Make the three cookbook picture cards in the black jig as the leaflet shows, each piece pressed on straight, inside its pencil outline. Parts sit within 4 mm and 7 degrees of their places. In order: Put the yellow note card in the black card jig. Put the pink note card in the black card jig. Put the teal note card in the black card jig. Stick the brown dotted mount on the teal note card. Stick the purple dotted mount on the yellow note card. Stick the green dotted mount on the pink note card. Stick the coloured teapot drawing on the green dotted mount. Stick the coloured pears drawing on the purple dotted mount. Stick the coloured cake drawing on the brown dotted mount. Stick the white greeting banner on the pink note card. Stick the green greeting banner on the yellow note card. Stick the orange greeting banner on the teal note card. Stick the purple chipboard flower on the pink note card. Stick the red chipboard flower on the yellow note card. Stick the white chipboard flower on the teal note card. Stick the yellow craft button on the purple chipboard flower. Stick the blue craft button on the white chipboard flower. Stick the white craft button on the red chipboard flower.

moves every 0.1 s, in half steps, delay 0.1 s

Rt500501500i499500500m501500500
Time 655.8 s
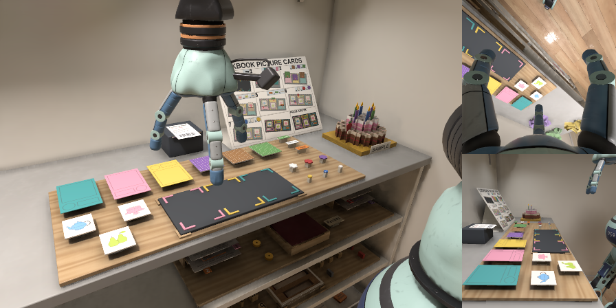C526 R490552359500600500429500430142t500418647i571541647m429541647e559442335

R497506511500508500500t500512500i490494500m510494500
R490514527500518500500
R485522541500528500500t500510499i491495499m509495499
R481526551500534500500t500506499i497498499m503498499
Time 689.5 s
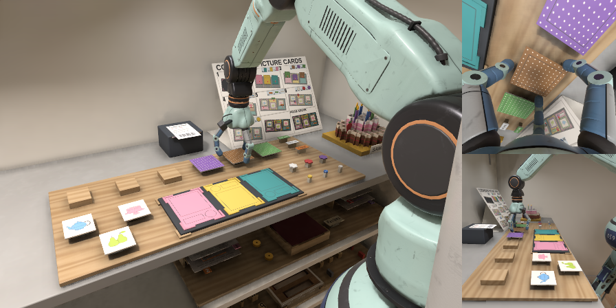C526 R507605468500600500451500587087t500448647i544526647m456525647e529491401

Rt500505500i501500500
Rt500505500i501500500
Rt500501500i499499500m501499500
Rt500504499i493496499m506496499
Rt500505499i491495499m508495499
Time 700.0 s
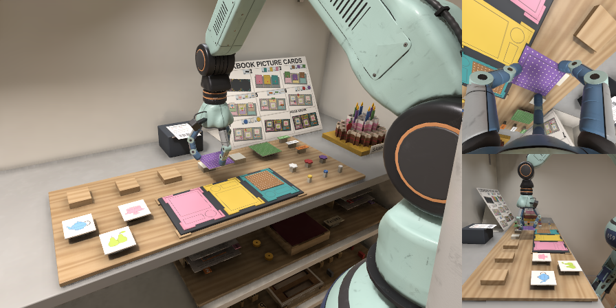C526 R493595436500600500450500587070t500460646i539521647m460521646e524469381

R542502413
R540506418
R532514432
R524524451
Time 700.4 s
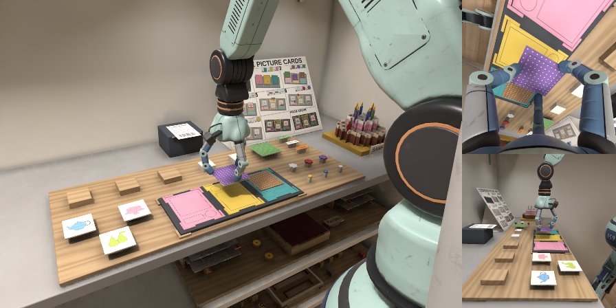C526 R501595420500600500450499587070t500460646i539521647m460521646e527463375

R511526475
R503524494
R500516500
R500508500
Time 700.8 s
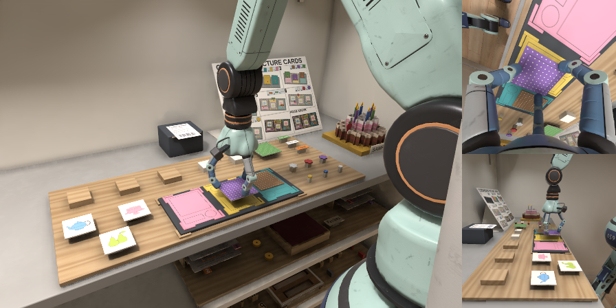C526 R505601413500600500450500587070t500460646i539521647m460521646e526464375

R500504500
hold
hold
hold
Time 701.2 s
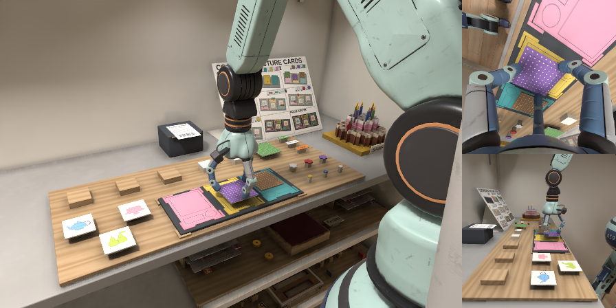C526 R505602413500600500450500587070t500460646i539521647m460521646e526464375

R499510498
R499518498
R498520501
R498518501
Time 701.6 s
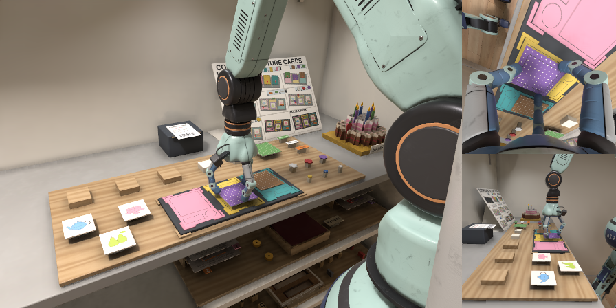C526 R504604413500600500450500587070t500460646i539521647m460521646e525465376

R500516500
R500512500
hold
hold
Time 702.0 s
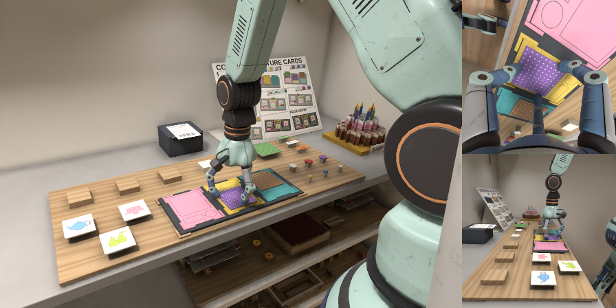C526 R504606413500600500450500587070t500460646i539520647m460521646e524467378

R500504500t500504499i488496498m512495498
R500500500t500498500i495500499m505499500
Rt500491501i503504500m498503501
Rt500488501i506506500m495505500
Ri507506500m495506500
R500500500i504503500m496504500
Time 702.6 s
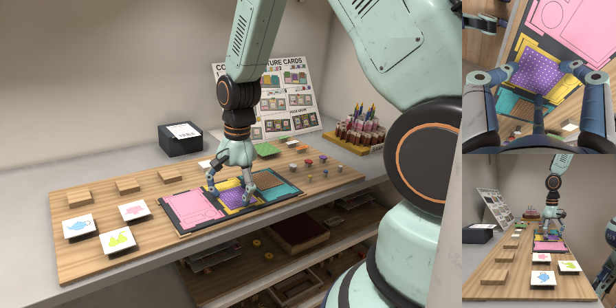C526 R504606413500600500450500587083t500450647i543524647m457524647e524467378

R500496500m498501500
R500478500
R503458505m500499500
R512442528
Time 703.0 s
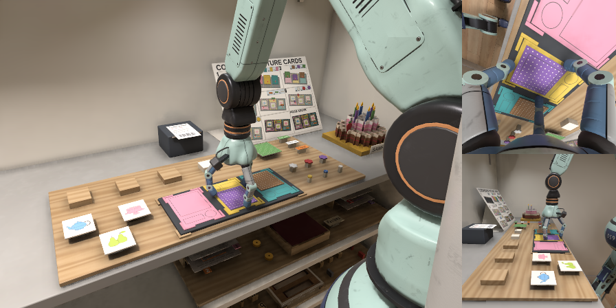C526 R504603414500600500450500587088t500448647i545526647m454526647e526464375

R520440553
R530460578
R536482593
R539496598
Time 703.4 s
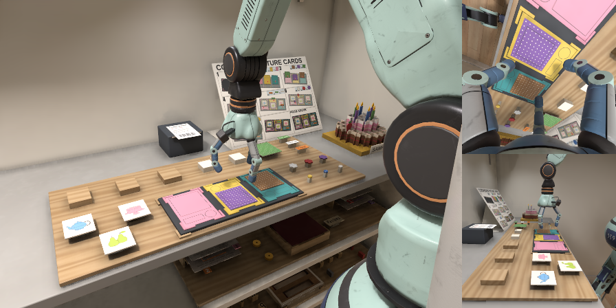C526 R509593427500600500450500587088t500448647i545526647m454526647e532463378

R540500599
R540500599
R539500598
R538502600
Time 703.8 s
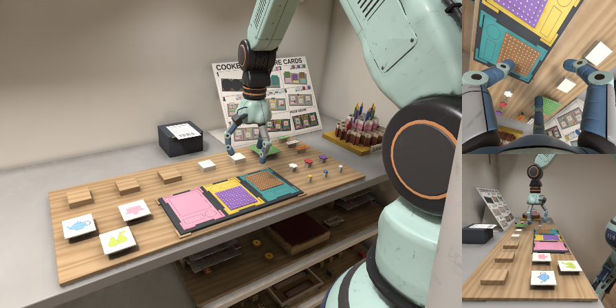C526 R516592446500600499450501587088t500448647i545526647m454526647e534469386

R538502600
R541502601
R537506594
R529516576
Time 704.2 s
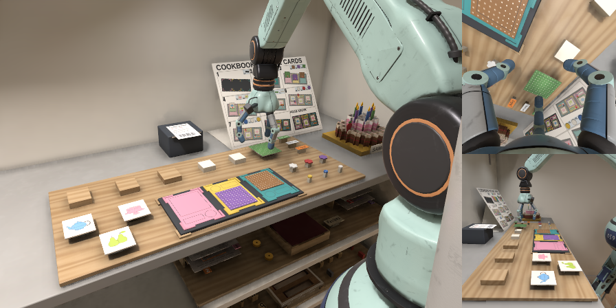C526 R525592468500600499450501587088t500448647i545526647m454526647e539481398

R522526557
R511528531
R505522509
R500516500
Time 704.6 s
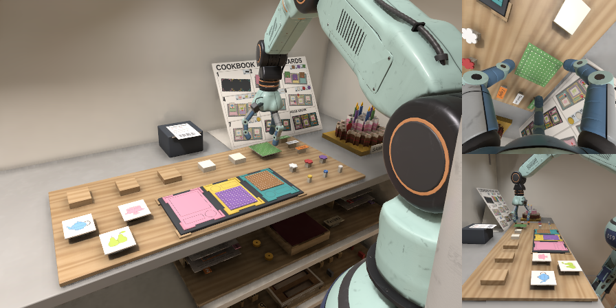C526 R529597481500600499450501587088t500448647i545526647m454526647e541493406

R499510498
hold
hold
hold
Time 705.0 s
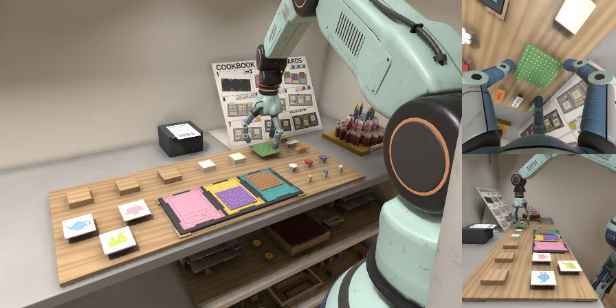C526 R530599481500600500450500587088t500448647i545526647m454526647e541494406

R500512500500502500500t500498500i501501500m499501500
R500524500
R500528500t500499500
R500524500
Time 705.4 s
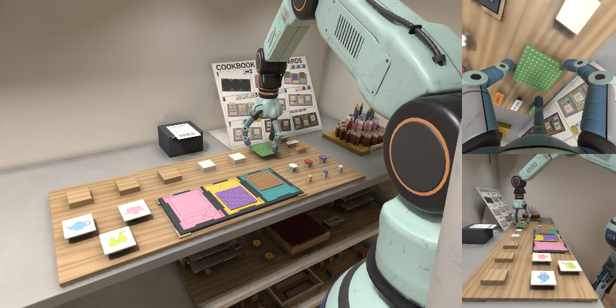C526 R530603481500600500451500587090t500447647i546527647m454526647e541495407

R500514500
hold
hold
Rt500505500i496497500m504498500
hold
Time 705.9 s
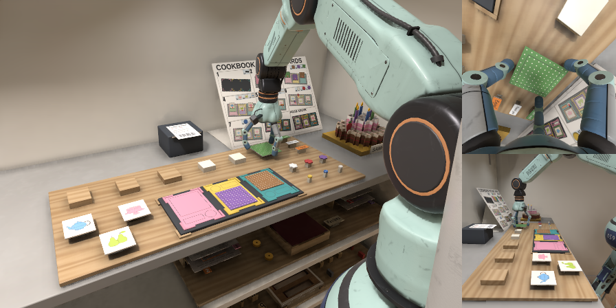C526 R530605481500600500451500587090t500447647i546527647m454527647e541497408

Rt500505500i496497500m504498500
Rt500505500i496498500m501500500
Rt500501500i500501500
Rt500503500i495498500m506497500
Rt500505499i492496499m509495499
hold
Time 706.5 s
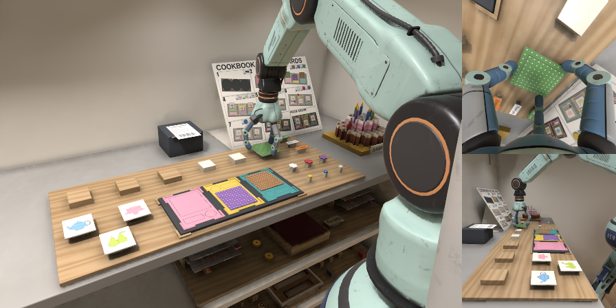C526 R530605481500600500451500587081t500452647i542524647m457525647e541497408

Rt500506499i492496499
Rt500507499i491495499m508496499
Rt500506499i490495499m509495499
Rt500505500i489494499m511495499
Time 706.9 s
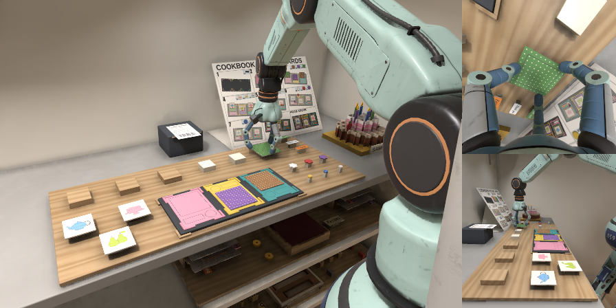C526 R529605481500600500451500587072t500459646i539522647m460522646e541497408

Rt500505499i488494498m512494498
R502504499t500506499i487493498m513494498
Rt500507499i486493498m514493498
hold
R502500499
R502492499
R498474497i486493497
R491458489
R470456462
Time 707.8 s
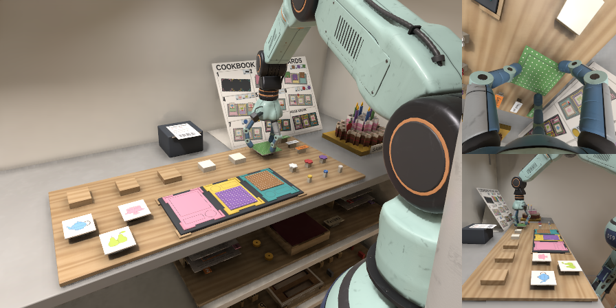C526 R530602481500600500451500587070t500460646i539521647m460521647e541495407

R450466434
R438478418
R435492413
R434498411
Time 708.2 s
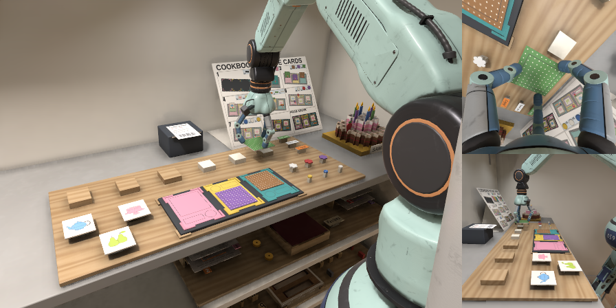C526 R520595468500600500451500587070t500460646i539520647m460521647e536483398

R435500413
R433500410
R434500411
R435500413
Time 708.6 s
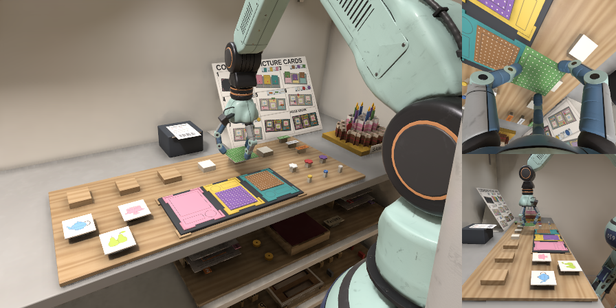C526 R506595448500600500451500587070t500460646i539520647m460521647e529473388

R435500413
R435500413
R435500413
R433500414
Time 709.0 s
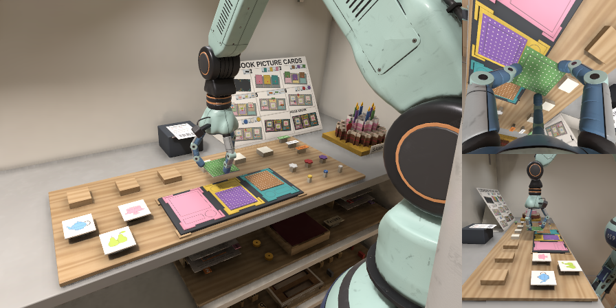C526 R492595429500600500451500587070t500460646i539520647m460521647e523468378

R435504413
R447514429
R461526449
R479528473
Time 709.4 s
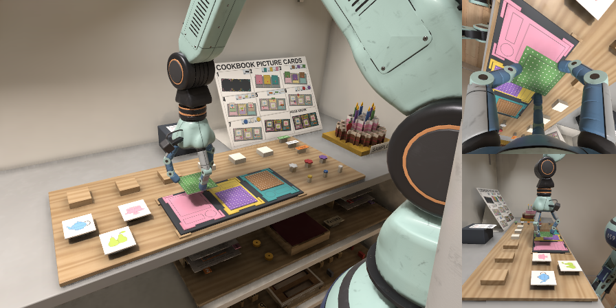C526 R478597409501600500451500587070t500461646i539520647m460521647e515467370

R494524490
R500516500
R501510502
hold
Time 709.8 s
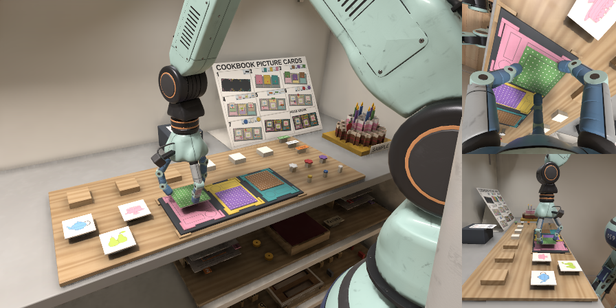C526 R476601407500600500451500587070t500461646i539520647m460521647e513469371

hold
R500500500
hold
R500502500
R500510500
R499518498
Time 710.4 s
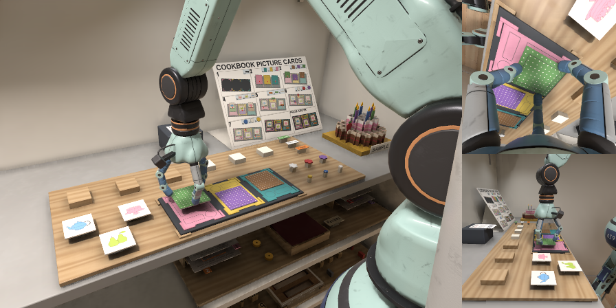C526 R476602407500600500451500587070t500461646i539520647m460521647e513469371

R499520498
R500518500
R500514500
R500512500
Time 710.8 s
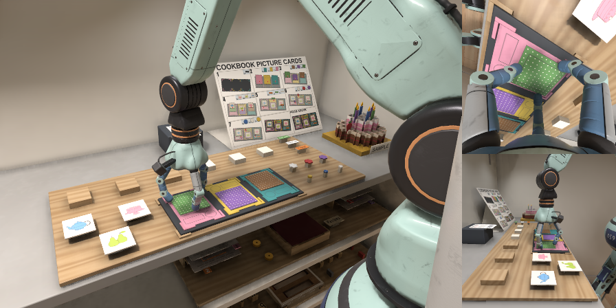C526 R476606407500600500451501587070t500461646i539520647m460520647e511471373

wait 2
R500504500t500505499
R500500500t500501500i491498499m509498499
Rt500493500i499503500m502502500
Rt500488500i505506500m496505500
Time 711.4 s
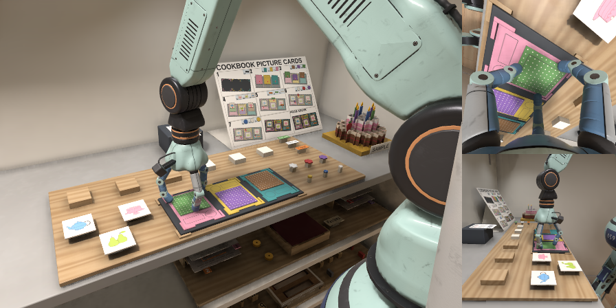C526 R476606407500600500451500587069t500460646i539519646m460520647e511472373

Ri506507500m495506500
Ri506506500m494506500
Ri503503500m497503500
R500496500i504503500
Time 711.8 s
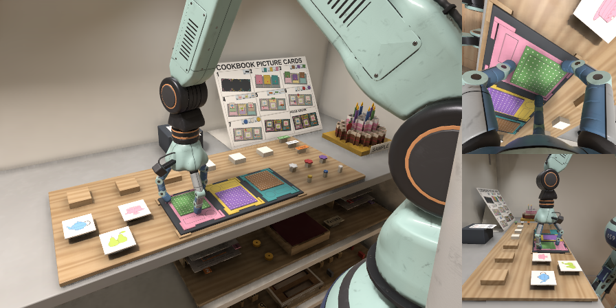C526 R476606407500600500451500587084t500449646i543525646m456525647e511472373

R500480500
R495458499i501501500m499500500
R472442488i500499500
R447440478
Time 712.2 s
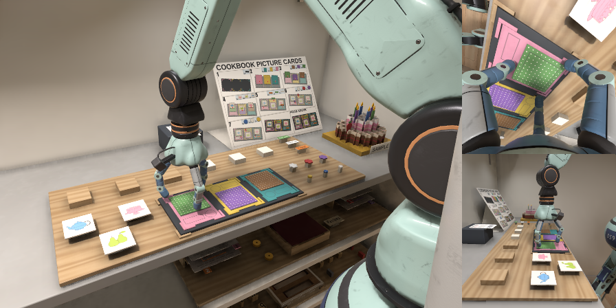C526 R475600407500600500451500587088t500449646i546527646m454526647e513467369

R422458467m501500500
R410482462i499500500
R402496460
R401500458
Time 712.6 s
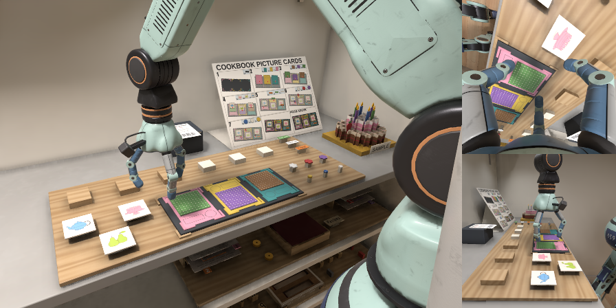C526 R458592399501600500451500587088t500449646i546526646m455526647e507469364

R401502458
R401502458
R403502457
R404506459
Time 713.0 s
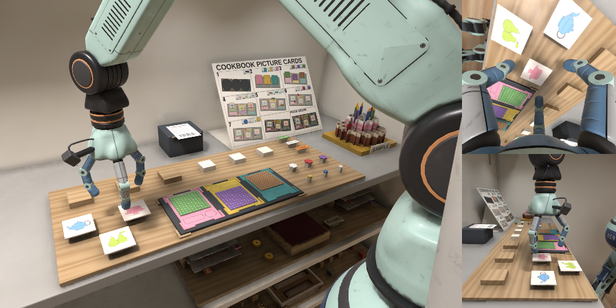C526 R437592389501600500451501587088t500449646i545526646m455526647e496476359

R422516467501498502500
R444524475
R470526488
R492524498
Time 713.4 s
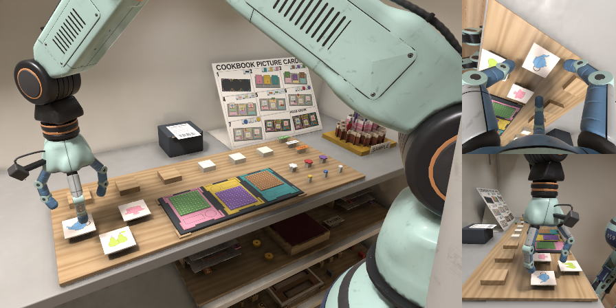C526 R422596382501600500450500587088t500449646i545526646m455526647e488485357

R500516500
R500510500
hold
hold
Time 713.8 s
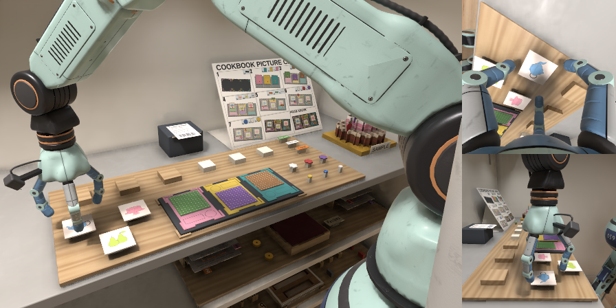C526 R421599382500600500450500587088t500449646i545526646m455526647e487486357

hold
R503512498t500505500i496497500m504497500
R502526496500502500500
R501528497t500505500i496497500m504497500
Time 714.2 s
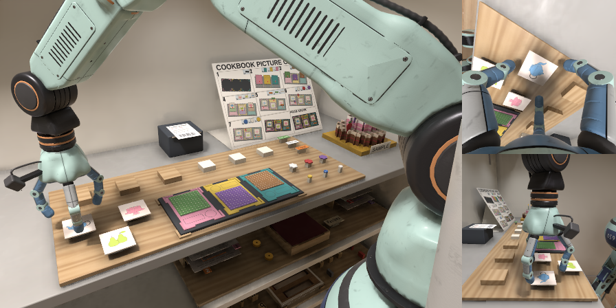C526 R422600382500600500450500587086t500450646i544526646m456526647e487486357

R500522500t500501500i499500500m501500500
R503514501t500506500i492496499m508496499
Rt500502500i497499500m502499500
R500500500t500506499i493496499m507496499
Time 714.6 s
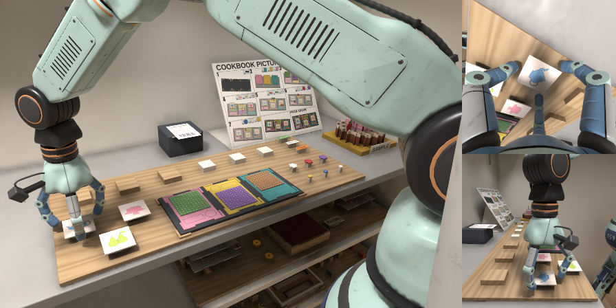C526 R422605382500600500451500587075t500455646i540523646m460523647e486489358

Rt500499500i501501500m499501500
Rt500504500i496498500m504497500
Rt500504501i497498501m504498501
hold
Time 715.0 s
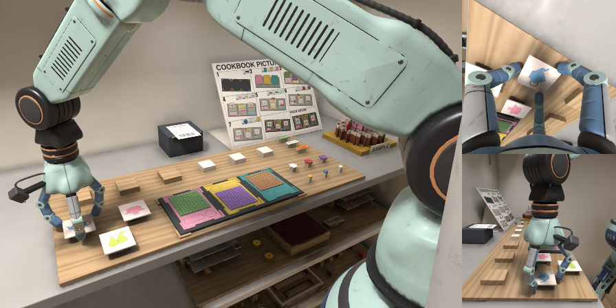C526 R422605382500600500451500587067t500458646i536521646m464521646e486489358

Rt500504500i501500500m499500500
Rt500501499i498499499m502499499
Rt500504499i493496498m507496498
Rt500505499i491495498m509495498
Ri493496499
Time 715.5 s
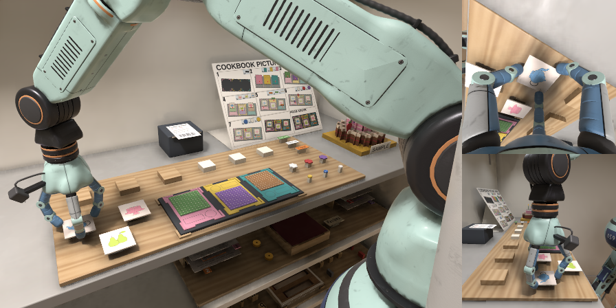C526 R422605382500600500451500587060t500463646i534519646m467519646e486489358

Rt500505499i493497499
Rt500504499i492496499m508496498
Rt500505499i491496498m509496498
Rt500504499i490495498m510495498
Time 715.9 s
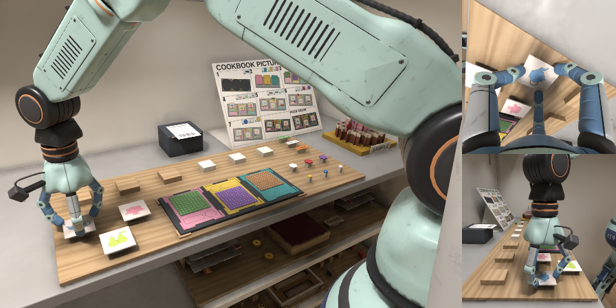C526 R422605382500600500451500587054t500467645i532518646m468517646e486489358

Rt500504499i489495497m511495497
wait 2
R502500499
R502492499
R502476499
R506460503
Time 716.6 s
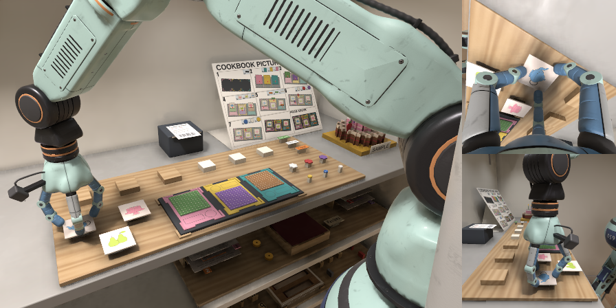C526 R422604382500600500451500587053t500469645i532517646m468516646e486488358

R534454515
R564456530
R585472538
R591490540
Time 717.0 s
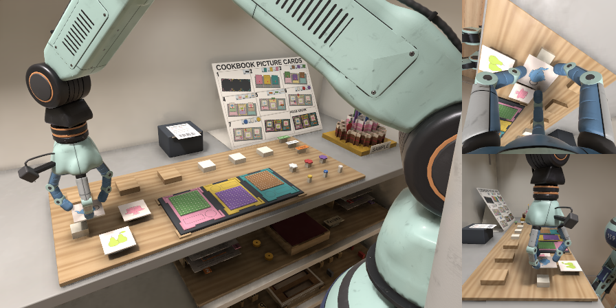C526 R431594386500600500451500587052t500469645i532517646m468516646e495477359

R593498540
R593500540
R593500540
R596500541
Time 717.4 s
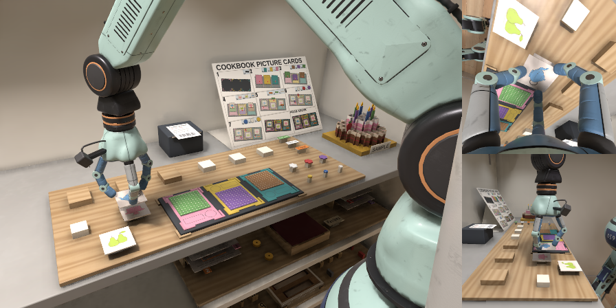C526 R449594394499600500451500587052t500469645i532517646m468516646e503471362

R596502541
R591506540
R575514533499498498500
R553524522
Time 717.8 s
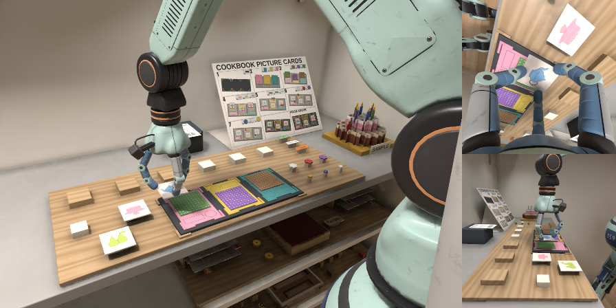C526 R469595404499600500451500587052t500469645i532517646m468516646e513466367

R528528512
R509524504
R500516500
R498510501
